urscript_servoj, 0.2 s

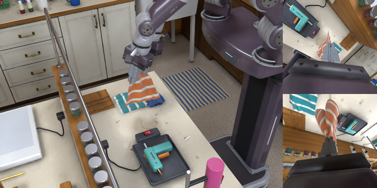R joints -22 14 36 92 10 16 -22, 484 -4 1072, 33 19 -92, -57 82 -4, 2. L joints -15 29 21 79 2 36 -133, 551 54 1090, 23 -9 -97, 53 -83 20, 3. Torso joints 815. Base. Camera 823 925 1780, -25 -72 -64, -93 36 -4
servoj([-0.3887, 0.2357, 0.6279, 1.6056, 0.1772, 0.2846, -0.3839]) # right
rq_move(249) # right
servoj([-0.2580, 0.5027, 0.3735, 1.3806, 0.0384, 0.6331, -2.3295]) # left
rq_move(248) # left
set_torso([0.815])
set_base([0.000, 0.000, 0.0000])

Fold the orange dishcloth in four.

servoj([-0.3859, 0.2183, 0.6321, 1.6277, 0.1960, 0.2510, -0.3028]) # right
rq_move(255) # right
servoj([-0.2745, 0.5074, 0.3642, 1.3643, 0.0258, 0.6383, -2.4124]) # left
rq_move(243) # left
set_base([0.000, 0.000, 0.0001])
